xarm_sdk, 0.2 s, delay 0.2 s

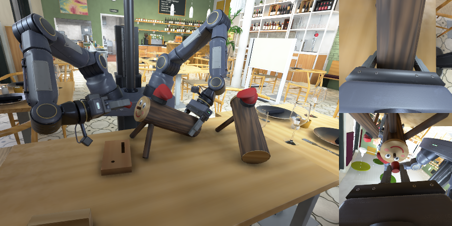R 482 -95 983, -39 92 -1, -81 -34 -48, 23. L 447 156 848, 9 -63 -77, -99 -13 0, 90. Base. Camera 1088 -156 1188, -87 32 -36, 33 94 5
right.set_servo_cartesian([482.4, -95.4, 982.7, -91.0, 61.3, 21.9])
right.set_gripper_position(176)
left.set_servo_cartesian([446.9, 155.6, 848.0, 180.0, -39.8, -82.2])
left.set_gripper_position(694)
base.move(0.0, 0.0, 0.0)

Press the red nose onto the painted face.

right.set_servo_cartesian([480.3, -71.7, 971.8, -91.0, 61.4, 22.7])
right.set_gripper_position(2)
left.set_servo_cartesian([447.0, 155.3, 848.3, 179.9, -39.8, -82.2])
left.set_gripper_position(617)
base.move(0.1, 0.1, 0.0)
